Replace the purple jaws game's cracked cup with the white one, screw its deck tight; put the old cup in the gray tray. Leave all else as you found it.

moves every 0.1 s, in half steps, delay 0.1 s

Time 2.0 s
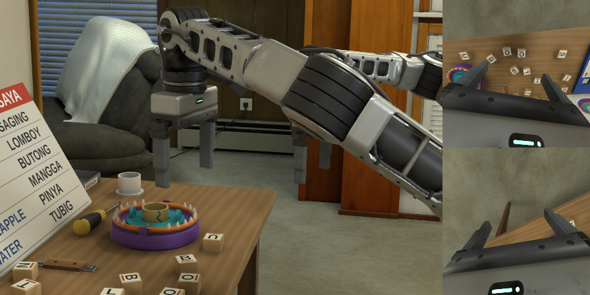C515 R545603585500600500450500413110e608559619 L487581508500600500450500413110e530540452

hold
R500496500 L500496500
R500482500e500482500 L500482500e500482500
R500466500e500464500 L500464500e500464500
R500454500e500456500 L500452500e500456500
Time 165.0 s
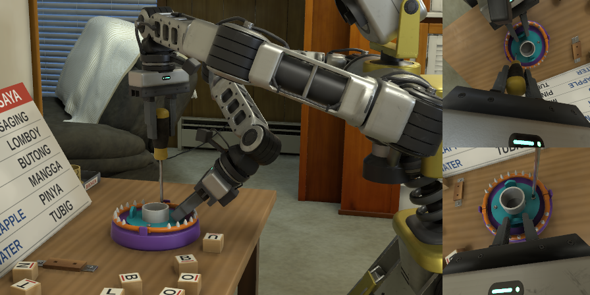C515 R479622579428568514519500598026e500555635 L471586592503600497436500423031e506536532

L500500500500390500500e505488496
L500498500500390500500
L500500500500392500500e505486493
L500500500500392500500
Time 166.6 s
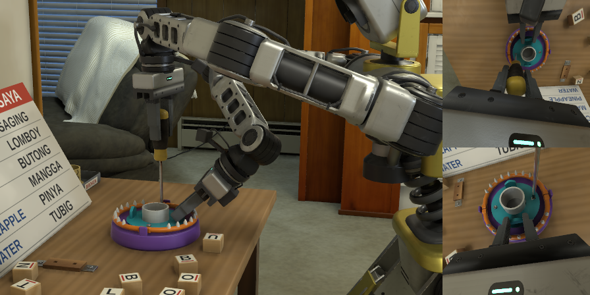C515 R479622579428568514519500598026e500555635 L471586592503600497427500432031e506537532

L499504498500618500500e497508497
L499504498499618498500
L500504500499618498500
L500504500500618500500e496506493
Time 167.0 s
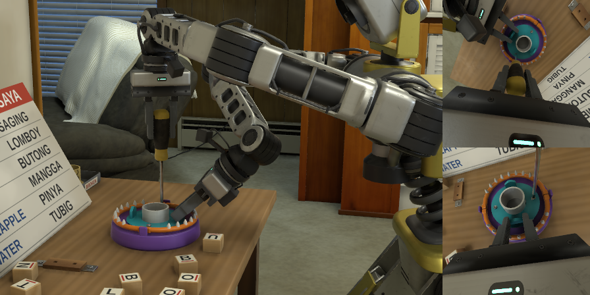C515 R479622579428568514519500598026e500556635 L471586592500600496400500502031e505539531

L499504498500618500500
L500504500499618498500
L500504500499618498500e497510490
L500504500499618498500
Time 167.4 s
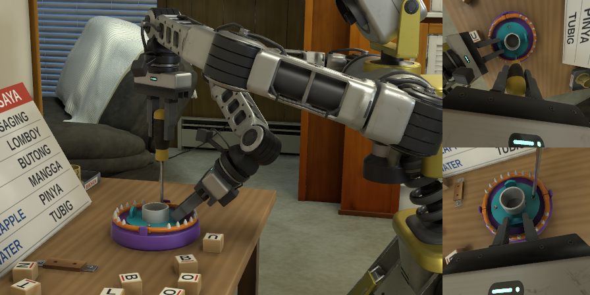C515 R479622579428568514519500598026e500556635 L471586592496600497438500579031e505541529

L500504500499618498500e497510490
L500504500499618498500
L500504500499618498500
L500504500500618497500e498510491
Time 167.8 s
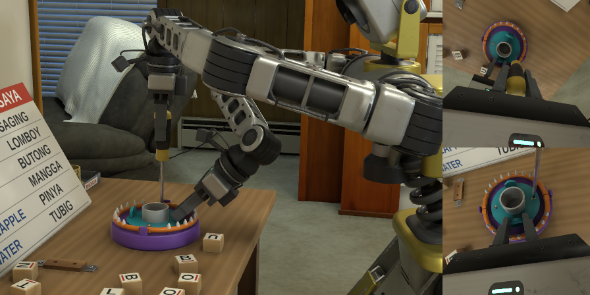C515 R479622579428568514519500598026e500555635 L471586592495600501522501597031e504543527

L500504500500610497500
L500504500500568500500
L502504499500524500500
hold
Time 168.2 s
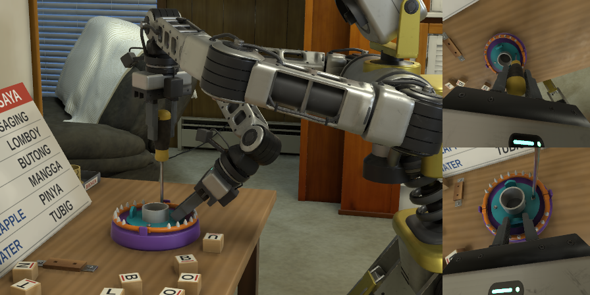C515 R479622579428568514519500598026e500556635 L471586592496600503576501565031e503544526

hold
L500500500499488498500
L500496500499470498500
L500496500499436498500
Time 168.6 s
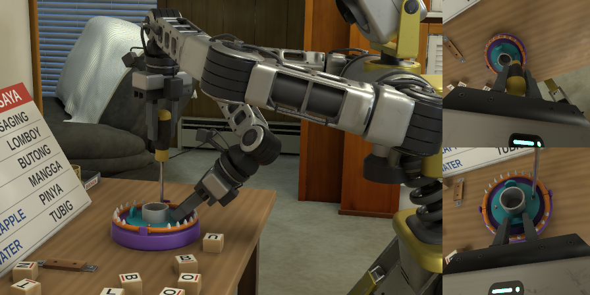C515 R479622579428568514519500598026e500556635 L471586592496600503568501573031e504544527

L499496498502406499500e504486502
L499498498500394500500
L500500500500392500500
L500500500500392500500e503490510
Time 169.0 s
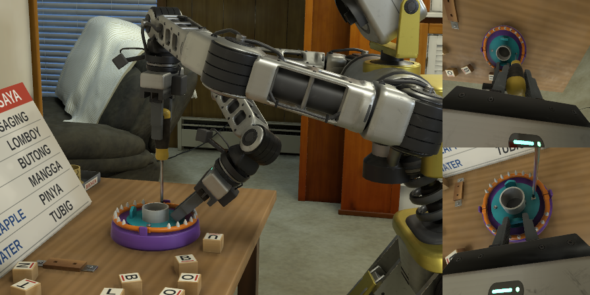C515 R479622579428568514519500598026e500555635 L471586592496600500499500600031e504542528

L500500500500390500500
L500500500500390500500
L500500500500392500500e503490510
L500500500500392500500
